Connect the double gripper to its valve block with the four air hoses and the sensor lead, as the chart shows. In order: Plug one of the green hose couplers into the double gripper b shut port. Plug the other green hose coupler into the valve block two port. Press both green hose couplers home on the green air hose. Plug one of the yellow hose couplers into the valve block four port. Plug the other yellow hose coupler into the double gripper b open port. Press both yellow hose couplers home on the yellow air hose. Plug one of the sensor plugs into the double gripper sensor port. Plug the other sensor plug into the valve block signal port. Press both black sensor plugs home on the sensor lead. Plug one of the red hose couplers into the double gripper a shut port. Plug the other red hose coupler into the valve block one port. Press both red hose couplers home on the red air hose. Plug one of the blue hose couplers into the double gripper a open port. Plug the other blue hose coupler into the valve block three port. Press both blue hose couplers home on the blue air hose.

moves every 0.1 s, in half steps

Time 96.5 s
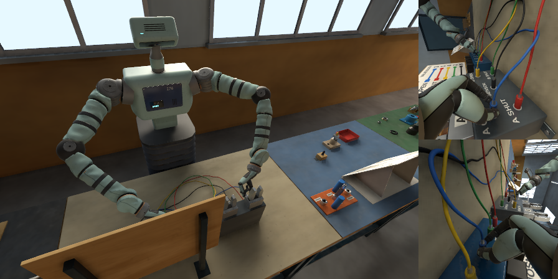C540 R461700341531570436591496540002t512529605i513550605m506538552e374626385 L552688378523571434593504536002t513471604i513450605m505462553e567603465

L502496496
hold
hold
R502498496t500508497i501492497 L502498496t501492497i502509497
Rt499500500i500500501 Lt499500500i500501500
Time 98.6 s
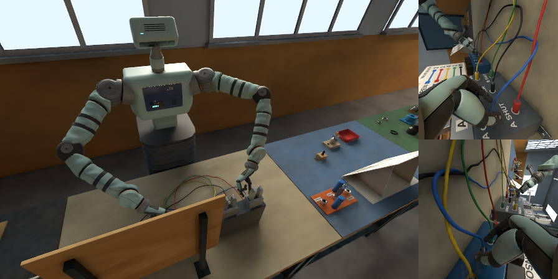C540 R459701345528570434593498537012t513522605i513557605m505536562e368631388 L551688382525570433593503538012t513478605i513443606m506463562e570606471

R501496503523498507500 L498496499522500509500t500495500i500507500
R499496497528500511500t500505500i500495500 L500496496526500511500t500495500i500507500
R499496493526500511500t499505500i500495500 L502496494525500508500t500495500i501506500
R496492494516500509500t499505500i500495500 L501494498516500504500t500495500
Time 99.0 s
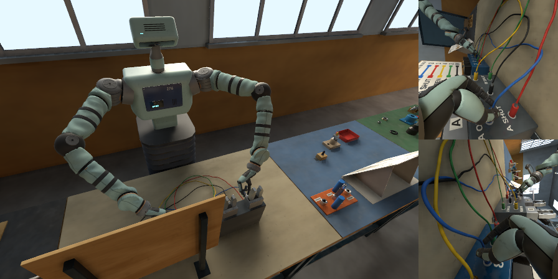C540 R460701345524582448592496538003t513528605i513551605m505536562e381614380 L551688382519582447592503538002t513472605i513451606m505463563e564595459

Rt500502499i500498499 Lt500497499i501505498
Rt501508498i501492498m500500499 L498496504t500498500i500501499
Rt500503499i500497499m500501500 L498496504t500498500
Rt501508498i501493498m500500499 Lt500499500i500502500
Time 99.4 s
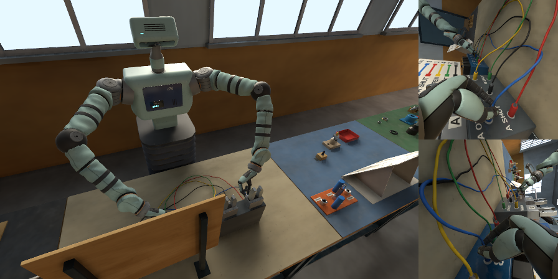C540 R459700345523584450593497538000t513532604i514547605m505537562e384610379 L551688382519584448592503538000t513469605i514452605m505463563e563594458

R500498500t501512496i502488496m500500497 Lt501495498i501507498m500500499
R502498496t501514495i502487495 L499496497m500500497
R502496494 L501496492i501506498
R503494493m500500497 L504496491t500496499i501505499m500500497
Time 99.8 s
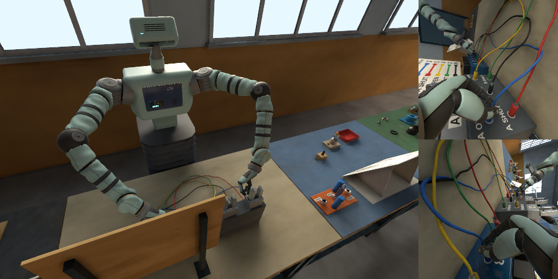C540 R460701344523584451593497538000t513533604i514546605m505537559e386610379 L551688381519584449593503538000t514468604i514454605m506463560e563594457

R503494486t501512496 L505494489500500500500t500495499m500500497
R505496483t500511496i502490496m500500497 L507494483t499493498i501507497e494508489
R507496479t500510496m500500497 L508496480m500500497e495510491
R508496475t499510497i501491497 L512498477t498494498i500506498e495510491
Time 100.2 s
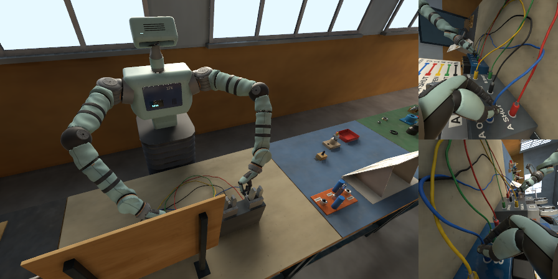C540 R460700343523584451592497538000t515533604i515546605m505537556e389609379 L551688380518584449593503538000t516468604i515454605m506463557e562596455

R509496473t499509497i501492497m500500498 L512496475m500500498e497510492
R508496475498502499500t498510496i501491496m500501498 Lt498491497i501510497
Rt498510496i501492497 L512498477m500500498
Lt497492498i500508497
